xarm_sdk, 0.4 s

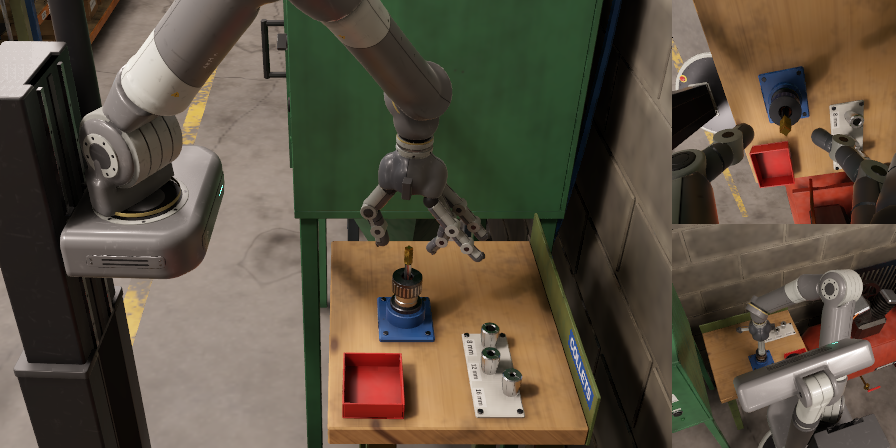R 484 105 188, -1 0 -100, 98 -19 -1, 65, tips 0 -46 176, 30 123 158, 0 42 178, -30 121 160. Camera 420 -1082 1028, -4 82 -56, 100 5 0
arm.set_servo_cartesian([484.3, 105.3, 188.2, -179.6, 0.1, 78.9])
arm.set_gripper_position(360)
arm.move_thumb(0.0, -46.0, 175.8)
arm.move_index(30.3, 123.1, 158.4)
arm.move_middle(0.0, 41.8, 177.9)
arm.move_ring(-30.3, 121.2, 160.1)

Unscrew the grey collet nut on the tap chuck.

arm.set_servo_cartesian([485.4, 105.5, 146.1, -179.8, 0.2, 35.9])
arm.set_gripper_position(380)
arm.move_thumb(0.0, -46.9, 175.7)
arm.move_index(30.3, 124.6, 156.0)
arm.move_middle(0.0, 44.6, 177.5)
arm.move_ring(-30.3, 125.0, 157.1)
